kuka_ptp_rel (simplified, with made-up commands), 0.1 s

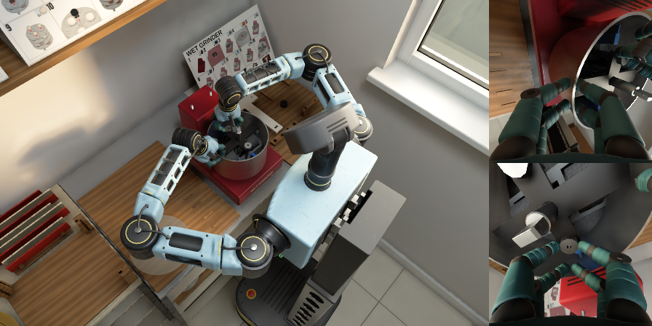R joints 97 38 -91 107 86 -94 13, 473 -129 221, 16 -10 -98, 55 83 0, 22, tips 18 -21 131, 19 18 130, -19 9 127, -19 -9 127. L joints 92 36 -90 110 -78 65 -24, 419 -10 212, -3 -46 -89, -7 -88 46, 0, tips 19 7 131, 19 -6 130, -19 -7 130, -19 7 130. Torso joints 750. Base. Camera -91 482 1311, 32 -41 -85, -78 -63 1

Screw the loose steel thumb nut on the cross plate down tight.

R: GRIP(27.9)
R: SET_thumb({thumb_x -0.1, thumb_y -2.1, thumb_z -0.1})
R: SET_index({index_x 0.0, index_y 1.8, index_z -0.1})
R: SET_middle({middle_x 0.0, middle_y 2.1, middle_z 0.1})
R: SET_ring({ring_x 0.0, ring_y -2.1, ring_z 0.2})
